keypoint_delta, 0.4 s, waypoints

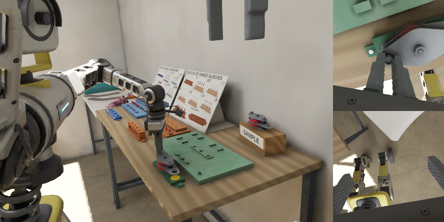R 89 -2 362, 0 100 0, 18 0 -98, 110. L -61 396 892, -1 100 0, -12 0 -99, 12. Base. Camera 1308, -2 27 96, 100 9 0

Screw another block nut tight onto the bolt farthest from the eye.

R500500500 L500500499499500490502500515 B500500500
